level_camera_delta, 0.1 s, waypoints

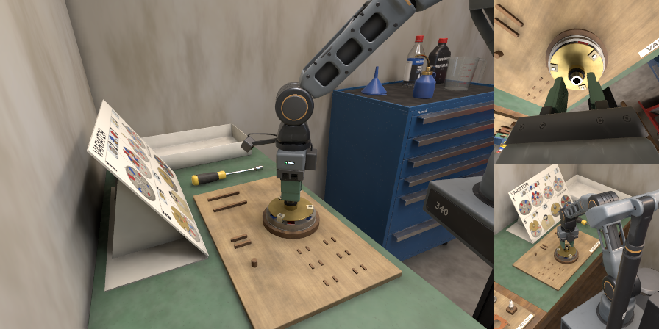R 81 309 525, 0 100 0, 25 0 97, 35. Camera 403, -2 42 91, 100 5 0

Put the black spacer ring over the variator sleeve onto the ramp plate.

R511466499500502500535
